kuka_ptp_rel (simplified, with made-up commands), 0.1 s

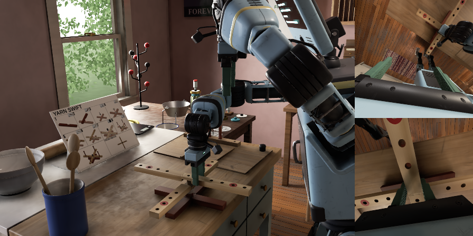R joints 98 -3 -99 75 -88 81 93, 430 86 92, -1 0 -100, 26 96 -1, 35. L joints 150 53 -96 105 131 -114 60, 307 272 464, 0 0 -100, 0 -100 0, 110. Torso joints 513. Base. Camera 212 1215 645, 24 -93 -27, -97 -24 -3

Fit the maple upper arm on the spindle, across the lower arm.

R: PTP_REL {A1 -0.23, A2 -0.10, A3 -0.16, A4 -0.16, A5 -0.16, A6 -0.19, A7 -0.02}
R: GRIP(0.3)
